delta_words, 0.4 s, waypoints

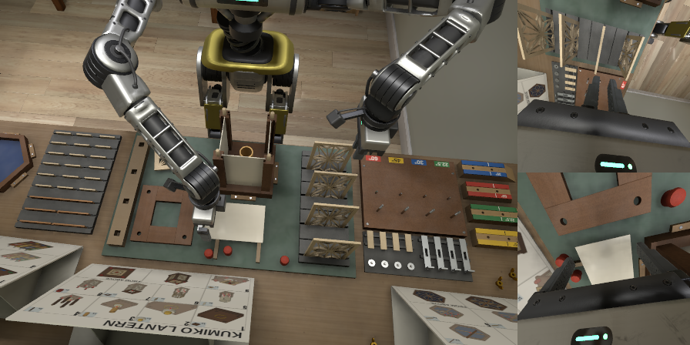R -104 867 311, 0 100 0, 8 0 100, 110. L 238 664 394, 0 100 1, 9 0 100, 16. Base. Camera 1746, 2 89 45, 100 -3 0

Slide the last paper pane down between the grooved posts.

R right 2 down 27 near 1 ccw 1 L right 0 B500500500
